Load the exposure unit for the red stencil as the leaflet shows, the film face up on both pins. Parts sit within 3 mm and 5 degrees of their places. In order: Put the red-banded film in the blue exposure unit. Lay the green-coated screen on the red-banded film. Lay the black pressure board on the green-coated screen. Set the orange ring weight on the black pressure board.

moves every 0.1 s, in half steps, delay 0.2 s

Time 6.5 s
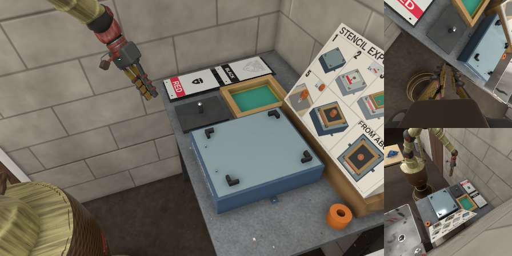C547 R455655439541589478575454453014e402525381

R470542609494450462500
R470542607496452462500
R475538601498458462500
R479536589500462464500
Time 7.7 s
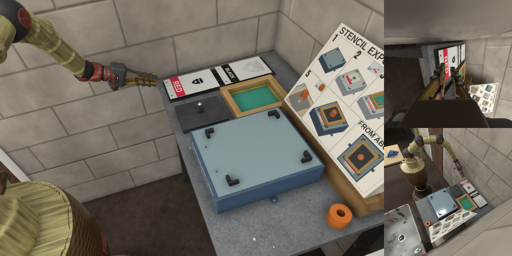C547 R445686496587543524541410512014e384572415

hold
R506500492
hold
hold
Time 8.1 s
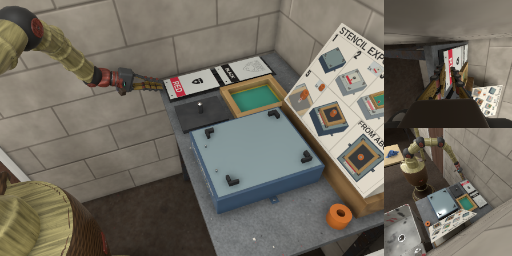C547 R450693497587542525541409512014e387578417

hold
hold
hold
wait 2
R498492494
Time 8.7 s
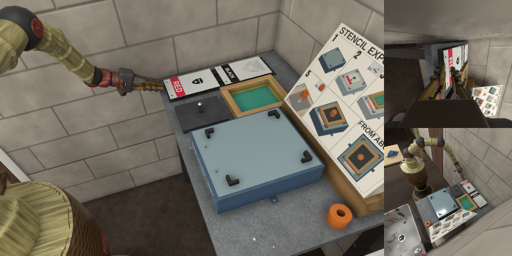C547 R450693497587542525541409512014e387578417

hold
hold
hold
R500496498
R502498494
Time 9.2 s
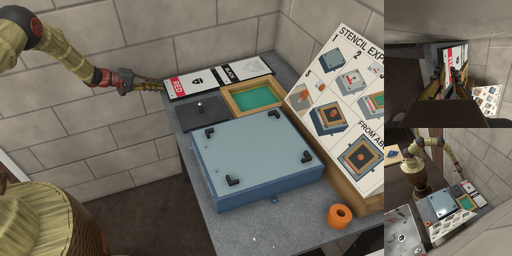C547 R450693496587542525541409512014e387577416

R503502490
R503504490502498500500
R503504490
R505502490
R503502490
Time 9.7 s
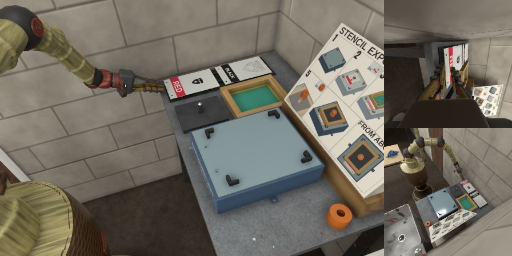C547 R451694495587542525541409512014e387578416

R503502490
R503502490500498500500
R505502490
R503504490
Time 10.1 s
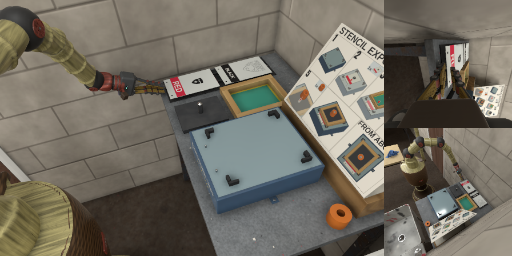C547 R452695494587542526541409512014e388578416

R500506492
R500504496
R500504498
R500504498
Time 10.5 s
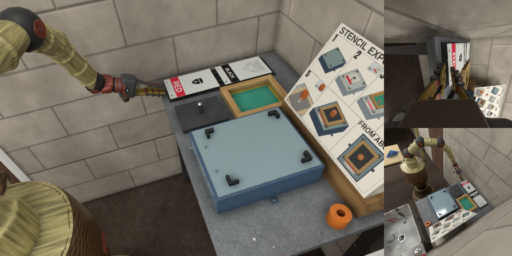C547 R452697492587542526541409512014e389579416

R500494498
R500492498
hold
hold
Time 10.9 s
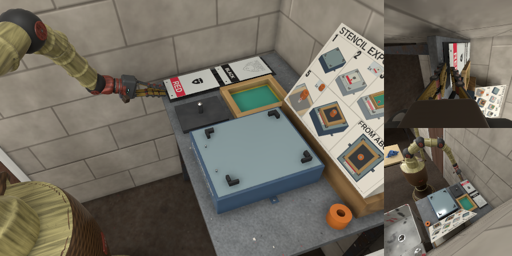C547 R452698493587542526541409512013e389580416

R498496496
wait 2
R500490498
R500486498
R506486498
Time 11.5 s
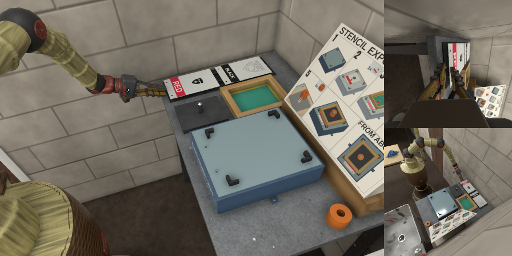C547 R452697492587542526541409512014e389579416

R510492501
R512496501
R510498501
R510496501
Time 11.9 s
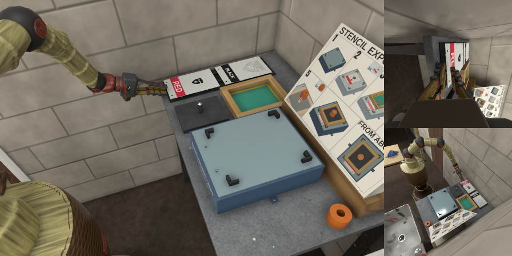C547 R454696493587543526541409512014e390578416

R508496500
R506496500
R504496500
R502496500
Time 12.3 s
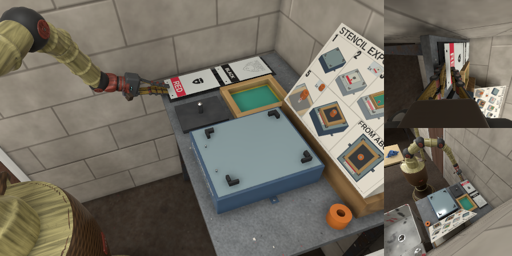C547 R456696493587543526541410512014e391579416

R500496498
hold
R500496496500500498486
hold
hold
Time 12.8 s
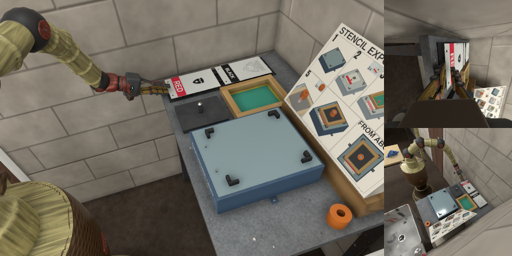C547 R457696494587542526541409512014e392579416

R498496498
hold
hold
hold
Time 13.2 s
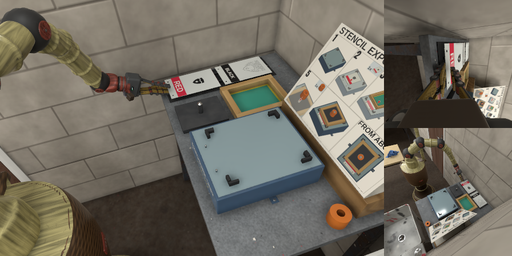C547 R457696494587542526540409512013e391579416

hold
hold
hold
hold
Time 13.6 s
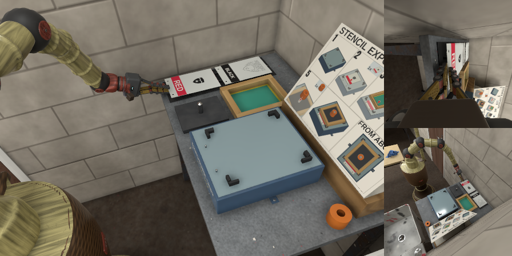C547 R457696494587542526540409512002e391580416

hold
R498484498502500494500
R496472496505500486500
R494458496507500478500
R496448494508500472500
R499442488508500472500
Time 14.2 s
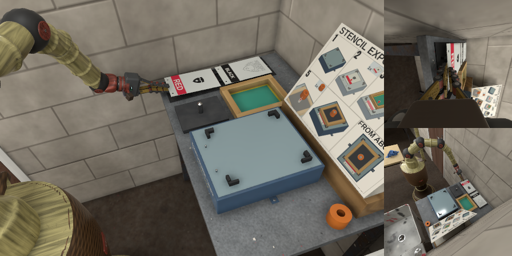C547 R457694494589537527536407511002e391580416

R501438480509500476500
R506430466507502478500
R513426451505502482500
R519434437505502486500
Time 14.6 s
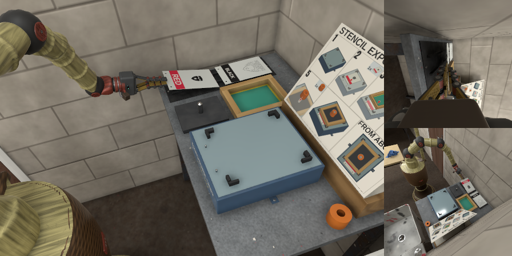C547 R456683492594519529519402506001e388579415

R526446425505502488500
R531462414
R533470404
R535476400500502496500
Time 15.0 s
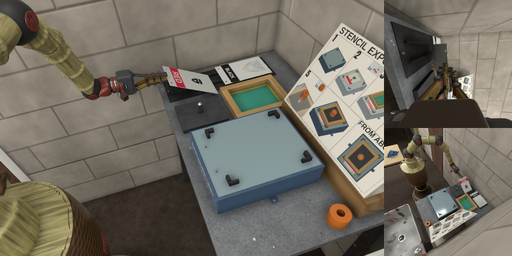C547 R459671481595510529510401503002e390570410

R538480398
R536484398
R536484398
R536486398
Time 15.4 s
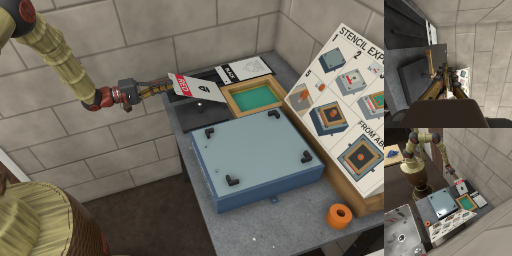C547 R467666461595507530507400502002e396561402

R536488398
R535492400
R537494400
R538498398500502500500
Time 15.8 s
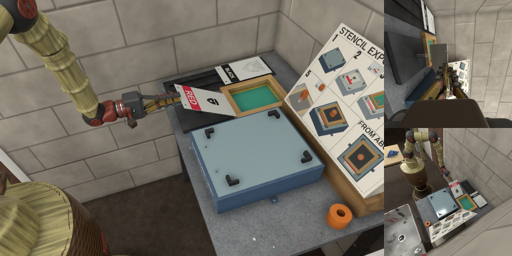C547 R476663437595507529507400502002e404555394

R536500396500502500500
R536502396
R536504398
R536504398500502500500
